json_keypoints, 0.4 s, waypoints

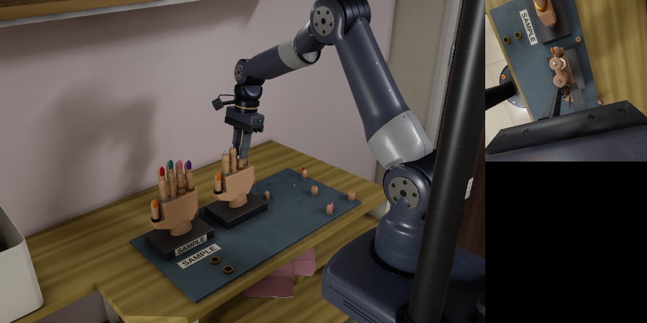R 581 31 199, 0 20 -98, 100 1 0, 23. Base. Camera -308 746 745, 69 -56 -45, -64 -77 -3
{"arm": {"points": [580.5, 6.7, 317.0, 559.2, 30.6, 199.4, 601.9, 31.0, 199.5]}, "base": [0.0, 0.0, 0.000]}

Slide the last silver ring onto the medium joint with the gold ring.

{"arm": {"points": [580.2, 31.0, 306.1, 570.9, 32.6, 186.1, 590.9, 32.8, 186.2]}, "base": [-0.1, 0.2, 0.000]}
